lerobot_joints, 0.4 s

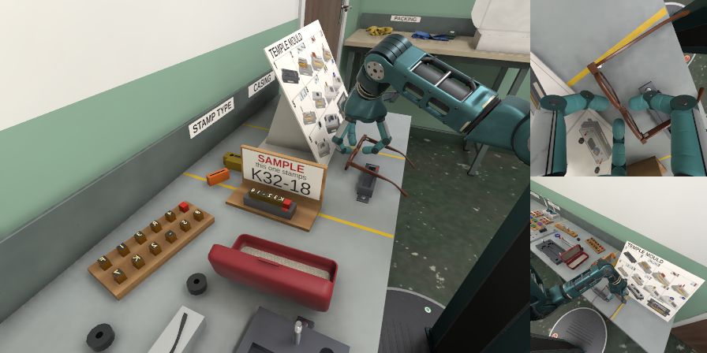R joints 34 -14 122 -27 -79 -137, 272 -188 31, 0 0 -100, -21 98 0, 32, tips 0 -25 137, 21 12 137, -21 12 136. Torso joints 738. Base. Camera 362 455 395, 17 -79 -59, -98 -20 0
{"j1.pos": 33.7, "j2.pos": -13.5, "j3.pos": 121.9, "j4.pos": -27.3, "j5.pos": -78.9, "j6.pos": -137.5, "grip.pos": 22, "thumb_x.pos": 0.0, "thumb_y.pos": -24.7, "thumb_z.pos": 136.6, "index_x.pos": 21.2, "index_y.pos": 12.2, "index_z.pos": 136.8, "middle_x.pos": -21.1, "middle_y.pos": 12.2, "middle_z.pos": 136.4, "t1.pos": 737.8, "forward.pos": 0.0, "left.pos": 0.0, "turn_left.pos": 0.0}

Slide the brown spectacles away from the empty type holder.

{"j1.pos": 33.7, "j2.pos": -13.8, "j3.pos": 120.8, "j4.pos": -27.4, "j5.pos": -77.5, "j6.pos": -136.7, "grip.pos": 21, "thumb_x.pos": 0.0, "thumb_y.pos": -22.7, "thumb_z.pos": 136.6, "index_x.pos": 19.7, "index_y.pos": 11.3, "index_z.pos": 136.7, "middle_x.pos": -20.3, "middle_y.pos": 11.6, "middle_z.pos": 136.4, "t1.pos": 737.8, "forward.pos": 0.0, "left.pos": 0.0, "turn_left.pos": 0.0}
